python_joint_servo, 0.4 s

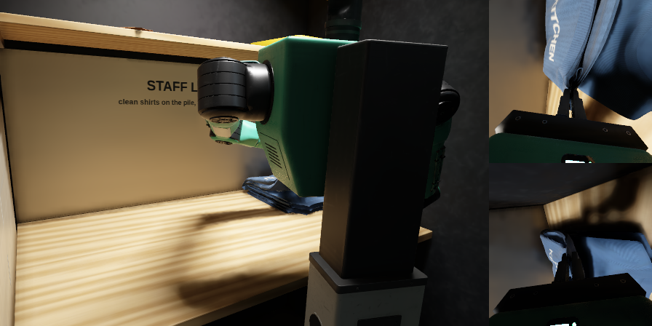R joints 29 28 -15 83 -136 60 -104, 762 -330 132, 67 28 -69, -64 -26 -73, 7. L joints 73 -8 -101 68 32 -89 17, 681 -113 139, 67 28 -68, -63 -26 -73, 5. Torso joints 731. Base. Camera -638 362 493, 95 -22 -21, -22 -98 4
right.servo_j([0.513, 0.497, -0.255, 1.451, -2.379, 1.054, -1.814])
right.gripper.move(0.007)
left.servo_j([1.280, -0.134, -1.756, 1.186, 0.550, -1.549, 0.303])
left.gripper.move(0.005)
torso.move(0.731)
base.move(0.000, 0.000, 0.000)

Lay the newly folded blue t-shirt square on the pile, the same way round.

right.servo_j([0.432, 0.516, -0.230, 1.497, -2.370, 1.031, -1.835])
right.gripper.move(0.005)
left.servo_j([1.231, -0.155, -1.775, 1.194, 0.528, -1.575, 0.353])
torso.move(0.733)
